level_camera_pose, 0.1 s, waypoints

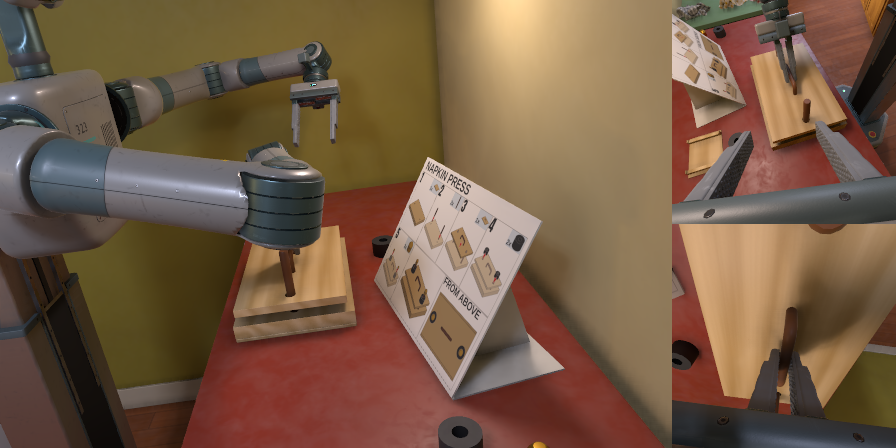R -165 463 1069, -2 88 47, -100 -1 -4, 13. L -95 281 1335, -10 72 -69, -99 0 14, 85. Base. Camera 565, -5 36 93, 99 14 0
R459616517498588547400499496013 L476570584490572431401500514085 B500500500

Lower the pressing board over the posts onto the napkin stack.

R459616517498589546400500496000 L476570583
